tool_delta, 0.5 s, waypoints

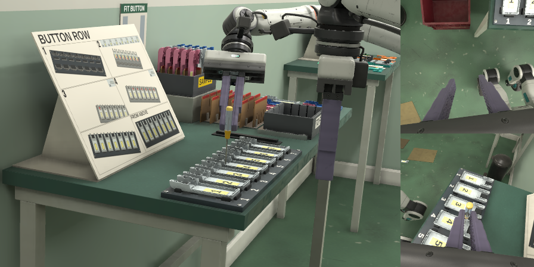R 75 278 1322, -7 73 -68, -99 0 11, 12. L 201 256 953, 0 100 0, 18 0 98, 51. Base. Camera 379, 1 22 97, 100 -6 0

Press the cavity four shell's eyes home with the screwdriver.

R491496485500499500488 L500500501 B500500500
